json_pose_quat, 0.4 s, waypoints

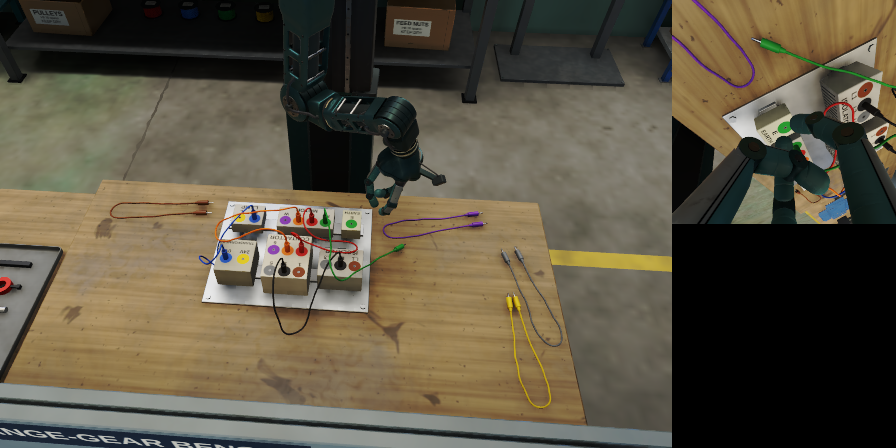R 212 159 959, 24 -25 -94, 61 -71 35, 25, tips 0 30 106, 14 8 152, -14 8 152. Base. Camera 1019 159 1866, -63 -8 -77, -13 99 0
{"arm": {"position": [0.212, 0.159, 0.959], "rotation": [0.163, 0.923, 0.343, 0.070], "gripper": 0.025, "thumb": [0.000, 0.030, 0.106], "index": [0.014, 0.008, 0.152], "middle": [-0.014, 0.008, 0.152]}, "base": [0.000, 0.000, 0.000]}

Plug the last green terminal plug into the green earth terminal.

{"arm": {"position": [0.255, 0.200, 0.933], "rotation": [-0.006, 0.913, 0.406, 0.021], "gripper": 0.024}}
